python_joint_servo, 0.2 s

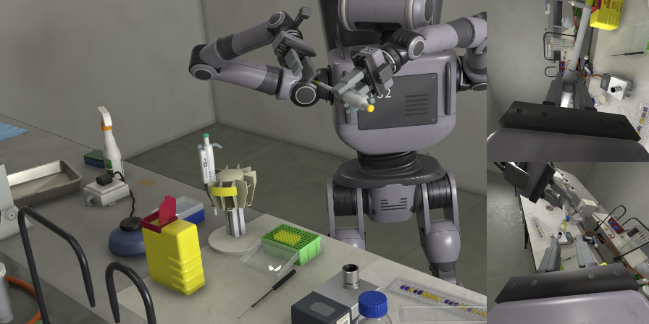R joints -10 109 60 129 -95 63 18, 413 -263 423, 92 19 -34, 36 -76 54, 31. L joints 128 -9 -115 49 -33 25 -103, 582 -192 412, 53 -78 -34, -15 31 -94, 23. Torso joints 391. Camera 2086 -325 912, -92 -6 -39, -2 99 -10
right.servo_j([-0.180, 1.905, 1.041, 2.257, -1.650, 1.091, 0.307])
right.gripper.move(0.031)
left.servo_j([2.240, -0.163, -2.009, 0.854, -0.573, 0.438, -1.798])
left.gripper.move(0.023)
torso.move(0.391)

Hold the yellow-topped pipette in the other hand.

right.servo_j([-0.180, 1.907, 1.038, 2.260, -1.660, 1.092, 0.320])
left.servo_j([2.242, -0.167, -2.014, 0.849, -0.576, 0.438, -1.792])
left.gripper.move(0.000)
